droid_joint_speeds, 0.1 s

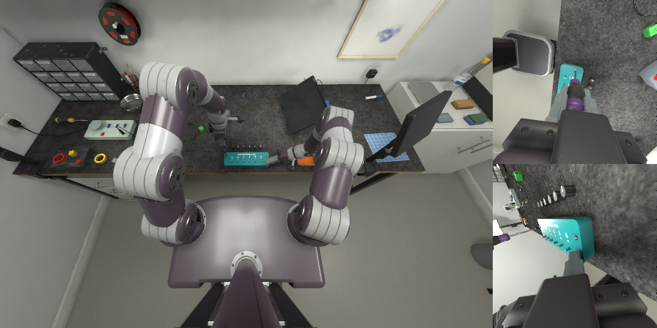R joints 18 69 23 82 67 57 -83, 409 -122 46, -1 81 -58, 2 -58 -81, 0. L joints -12 24 32 91 -2 34 105, 445 113 200, 0 2 -100, 100 2 0, 29. Torso joints 751. Base. Head 0 64. Camera 0 1 855, 44 0 -90, 0 -100 0

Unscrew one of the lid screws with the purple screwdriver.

[0.00, 0.00, 0.00, 0.00, 0.00, 0.00, 0.00, 1.00, -0.03, 0.02, -0.02, -0.02, -0.09, 0.05, 2.28, 1.00, 0.000, 0.000, 0.000, 0.00, 0.00, 0.00]
